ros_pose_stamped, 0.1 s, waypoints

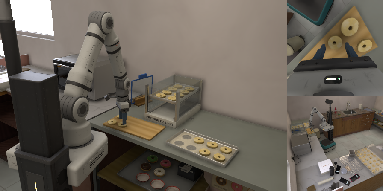R 431 -66 51, -1 0 -100, 77 63 0, 65. Base. Camera -822 -640 719, 88 32 -35, 34 -94 2
pose: {position: {x: 0.4315, y: -0.0657, z: 0.0508}, orientation: {x: -0.428, y: -0.904, z: 0.001, w: 0.003}}
gripper: {position: 0.0650}
base: {forward: 0.0000, left: 0.0000, turn_left: 0.000}

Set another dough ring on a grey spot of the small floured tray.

pose: {position: {x: 0.4306, y: -0.0649, z: 0.0426}, orientation: {x: -0.428, y: -0.904, z: 0.002, w: 0.000}}
base: {forward: -0.0006, left: 0.0000, turn_left: 0.000}
